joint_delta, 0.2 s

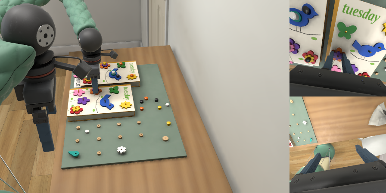R joints 148 79 -111 120 -61 115 -134, 494 -474 342, 0 0 -100, 0 -100 0, 110. L joints 110 44 -107 126 100 -79 77, 596 111 53, 0 0 -100, -5 -100 0, 26. Torso joints 446. Camera 595 -1037 775, 14 82 -56, 98 -18 -1

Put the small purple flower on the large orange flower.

L499502501500499503498515
